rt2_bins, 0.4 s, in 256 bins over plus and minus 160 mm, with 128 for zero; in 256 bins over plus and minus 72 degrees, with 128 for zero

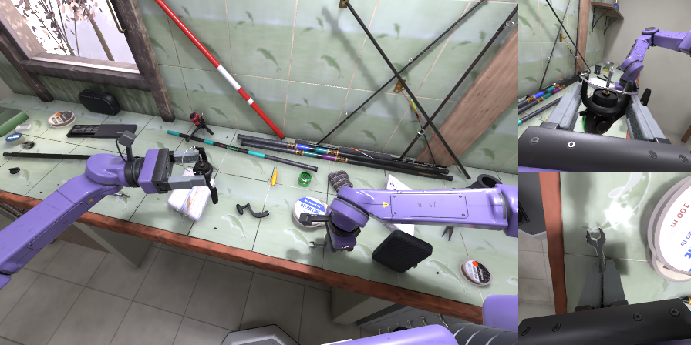R 350 -247 27, 0 -2 -100, 99 -10 1, 7. L 486 70 255, -7 -100 0, -100 7 -1, 62. Base. Head -9 50. Camera 125 -10 657, 63 -10 -77, -15 -99 0

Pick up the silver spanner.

0 128 128 123 128 128 128 254 128 128 128 128 128 128 114 128 128 128 128 128
